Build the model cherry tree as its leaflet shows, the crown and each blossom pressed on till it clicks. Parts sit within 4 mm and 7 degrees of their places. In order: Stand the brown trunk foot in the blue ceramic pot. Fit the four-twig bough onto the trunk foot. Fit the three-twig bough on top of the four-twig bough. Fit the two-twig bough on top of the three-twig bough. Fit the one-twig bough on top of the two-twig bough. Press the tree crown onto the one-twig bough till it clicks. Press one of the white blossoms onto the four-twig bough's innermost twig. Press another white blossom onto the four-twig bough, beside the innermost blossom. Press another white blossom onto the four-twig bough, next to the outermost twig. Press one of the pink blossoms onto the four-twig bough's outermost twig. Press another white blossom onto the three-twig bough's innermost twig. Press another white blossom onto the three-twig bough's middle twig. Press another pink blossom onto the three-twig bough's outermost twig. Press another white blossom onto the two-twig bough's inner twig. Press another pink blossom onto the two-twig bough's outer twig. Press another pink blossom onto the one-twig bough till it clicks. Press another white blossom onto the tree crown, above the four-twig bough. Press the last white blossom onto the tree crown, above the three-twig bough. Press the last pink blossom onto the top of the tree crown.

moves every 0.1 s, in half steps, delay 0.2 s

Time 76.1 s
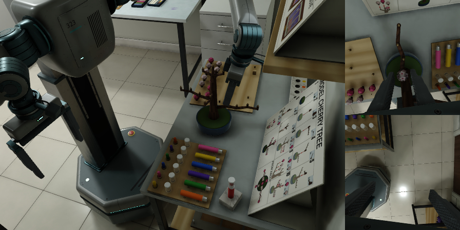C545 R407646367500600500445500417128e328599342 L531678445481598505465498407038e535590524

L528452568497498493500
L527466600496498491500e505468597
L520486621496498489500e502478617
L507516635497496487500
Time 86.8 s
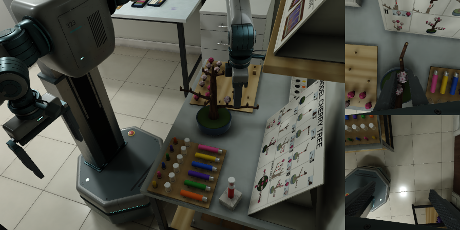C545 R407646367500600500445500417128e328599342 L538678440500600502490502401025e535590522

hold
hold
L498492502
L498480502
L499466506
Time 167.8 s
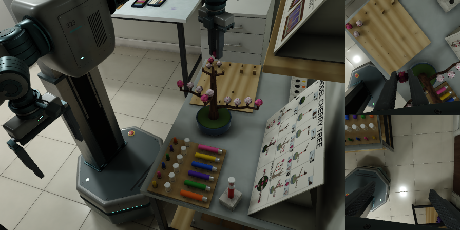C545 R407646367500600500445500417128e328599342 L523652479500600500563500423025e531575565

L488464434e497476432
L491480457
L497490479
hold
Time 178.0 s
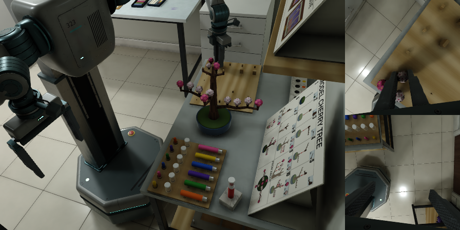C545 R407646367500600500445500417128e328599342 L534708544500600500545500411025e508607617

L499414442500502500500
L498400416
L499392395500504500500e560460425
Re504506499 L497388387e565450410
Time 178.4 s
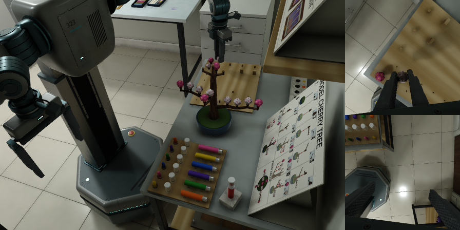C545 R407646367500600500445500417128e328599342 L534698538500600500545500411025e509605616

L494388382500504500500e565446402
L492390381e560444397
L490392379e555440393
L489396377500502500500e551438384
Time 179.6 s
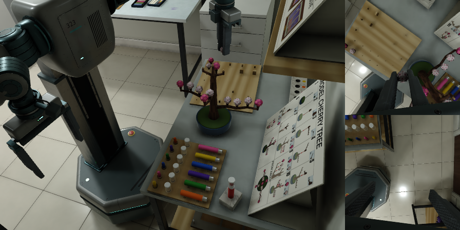C545 R407646367500600500445500417128e329600342 L530646476500600501541501409025e532577563

L481438385
L483450404
L487468431
L492480455
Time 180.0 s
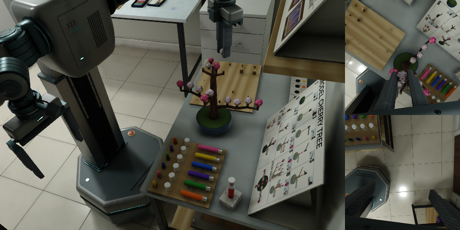C545 R407646367500600500445500417128e329600342 L527634452500600501541501409025e531567537

L495492476
L498496491
hold
hold
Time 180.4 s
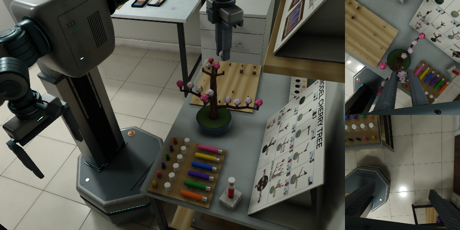C545 R407646367500600500445500417128e329600342 L526631446500600500541500409025e530566532

hold
hold
L501498504
L501500506
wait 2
L499498504
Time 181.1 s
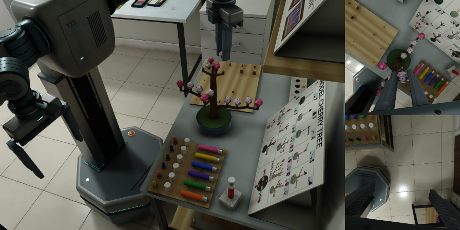C545 R407646367500600500445500417128e329600342 L526631446500600500541500409025e530566531

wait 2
L501510504502500500500
L501522504504500501500
L501532504
L502534502504500501500
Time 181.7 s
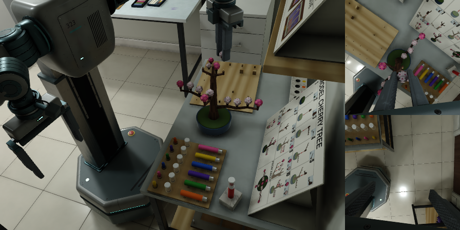C545 R407646367500600500445500417128e329600342 L526632446500600500541500409025e530566531

L500532502
L500532502
L499526504
L499520504
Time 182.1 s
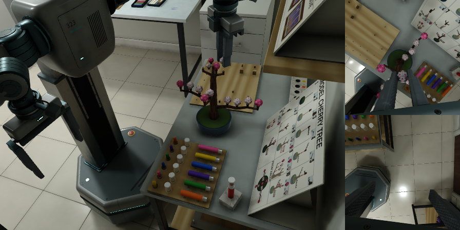C545 R407646367500600500445500417128e329600342 L526639446499600503541503409025e531569530

L499514504
L500512502
hold
hold
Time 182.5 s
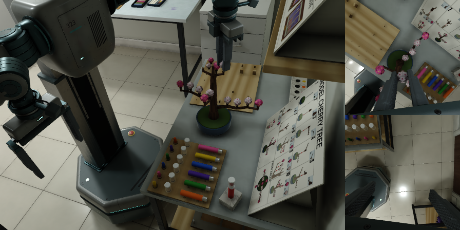C545 R407646367500600500445500417128e329600342 L526642446499600503541503409025e532571530

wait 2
L499504504502500502500
L500510502
L502514502501500504500
L502516502501500504500
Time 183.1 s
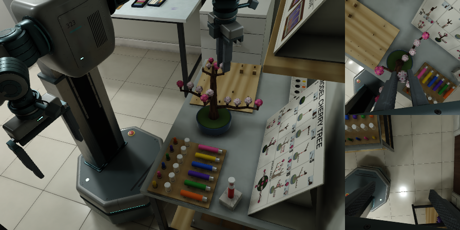C545 R407646367500600500445500417128e329600342 L526643446499600503541503409025e532572529

L502520502
L502522502501500504500e502510492
L503522503
L502520502
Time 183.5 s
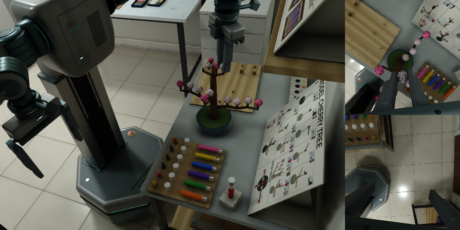C545 R406646367500600500445500417128e329600342 L526643446497600503540504409025e532573529

L502514502500500498500
L499506504499500496500
L499498504499500496500
L499492504499500496500
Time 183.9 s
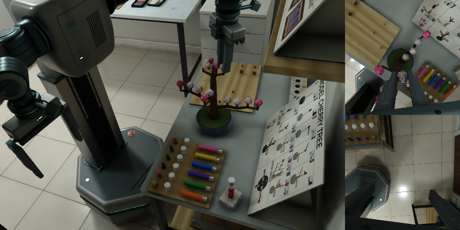C545 R406646367500600500445500417128e329600342 L526643446496600504540505409025e532572529

L499490504
hold
hold
L499490504498500498514
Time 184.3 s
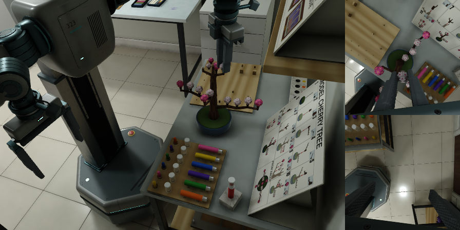C545 R407646367500600500445500417128e329600342 L526643446498600503540504409025e532572529

hold
hold
hold
L502498502
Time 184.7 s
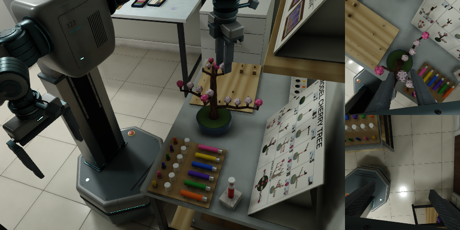C545 R407646367500600500445500417128e329600342 L526642446499600502540503409039e532571530

L502488502
L499472504
L500458510
L501452523500500500500
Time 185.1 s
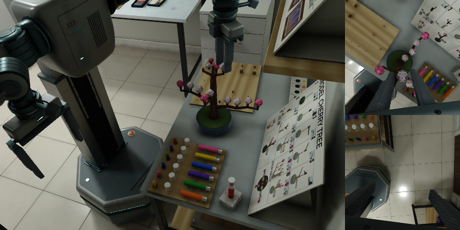C545 R407646367500600500445500417128e329600342 L526642446499600503540503409039e531571530

L503458552
L503470585
L505490616500498500500e504498608
L504512638e504512630
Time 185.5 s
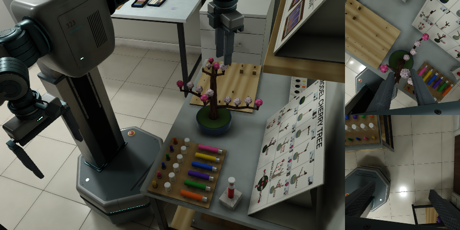C545 R407646367500600500445500417128e329600342 L527634451499600503540503409039e531567537

L499538649500498500500e501528642
L497560651500498500500e498546645
L494578646500496502500e493558642
L493590642500496502500
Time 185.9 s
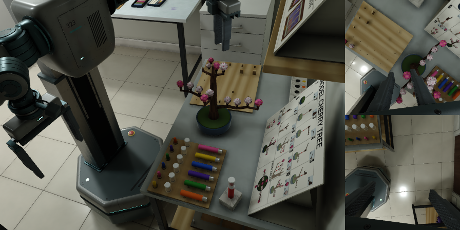C545 R407646367500600500445500417128e329600342 L527637473500600502541502409039e531571560

L490598637
L489604633500498500500
L488608628500498500500
L486612624498496500500
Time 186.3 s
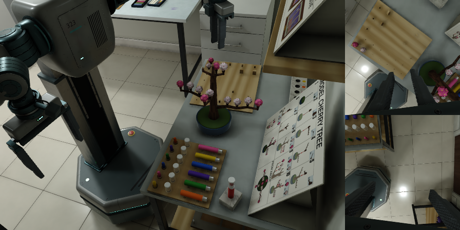C545 R407646367500600500445500417128e328600342 L526650494499600501543501410039e529579578

L485614622
L483614621e438568611
L483612619e431558605
L484608615e429550597
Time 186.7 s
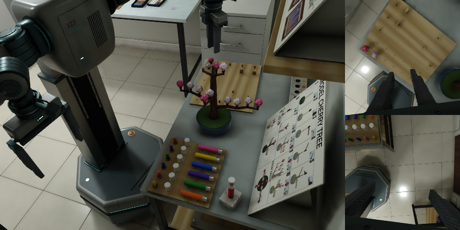C545 R407646367500600500445500417128e329600342 L524669515500600500544500410039e521593599

L485596601500498498500
L489580586
L490558561
L493538541
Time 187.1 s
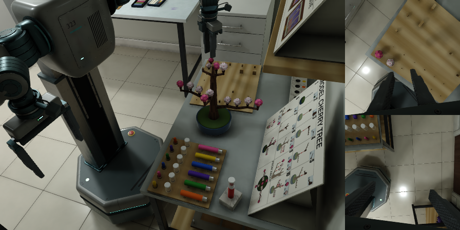C545 R407646367500600500445500417128e329600342 L521689536500600500545500411039e507604619

L497520522
hold
hold
hold
